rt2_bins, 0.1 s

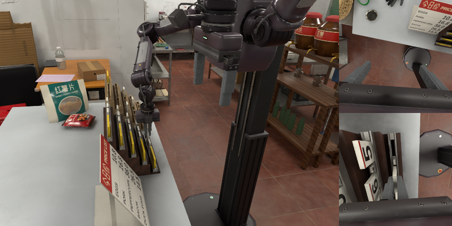R 387 -130 84, 0 0 -100, -99 11 0, 7. L 405 454 547, 0 0 -100, 0 -100 0, 110. Base. Camera 664 895 743, -31 -83 -46, -94 34 3

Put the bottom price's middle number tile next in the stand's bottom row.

0 128 128 126 128 128 128 255 128 128 128 128 128 128 0 128 128 128
